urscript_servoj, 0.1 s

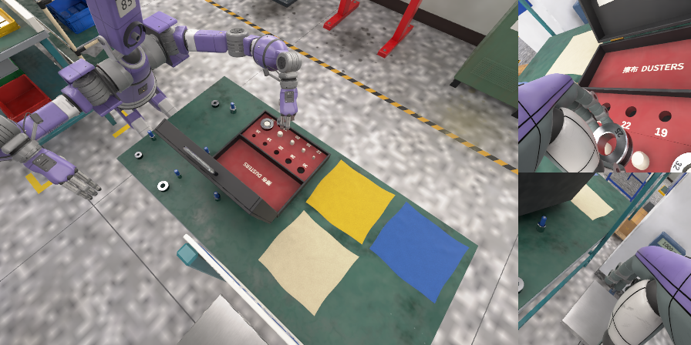R joints 141 86 -61 102 -84 96 -172, 440 -419 242, 0 0 -100, 98 18 0, 96, tips 15 -12 123, 21 106 124, 4 106 125, -13 107 122. L joints 131 35 -76 47 102 -74 -34, 707 236 119, 0 0 -100, -70 71 0, 42, tips 16 -17 124, 24 -74 126, 6 -73 125, -10 -43 56. Torso joints 264. Base. Camera 1053 -302 919, -30 33 -89, 75 66 -1
servoj([2.4694, 1.5015, -1.0682, 1.7809, -1.4643, 1.6735, -2.9966]) # right
rq_move(0) # right
set_thumb([0.015, -0.012, 0.123]) # right
set_index([0.021, 0.106, 0.124]) # right
set_middle([0.004, 0.106, 0.125]) # right
set_ring([-0.013, 0.107, 0.122]) # right
servoj([2.2907, 0.6115, -1.3275, 0.8238, 1.7804, -1.2894, -0.5995]) # left
rq_move(144) # left
set_thumb([0.016, -0.017, 0.124]) # left
set_index([0.024, -0.074, 0.126]) # left
set_middle([0.006, -0.073, 0.125]) # left
set_ring([-0.010, -0.043, 0.056]) # left
set_torso([0.264])
set_base([0.000, 0.000, 0.0000])

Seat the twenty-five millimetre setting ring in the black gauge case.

servoj([2.2471, 0.6380, -1.3234, 0.8891, 1.7663, -1.2490, -0.5742]) # left
rq_move(184) # left
set_thumb([0.018, -0.038, 0.120]) # left
set_index([0.023, -0.063, 0.123]) # left
set_middle([0.006, -0.063, 0.122]) # left
set_ring([-0.010, -0.042, 0.056]) # left
set_base([0.000, 0.000, -0.0001])
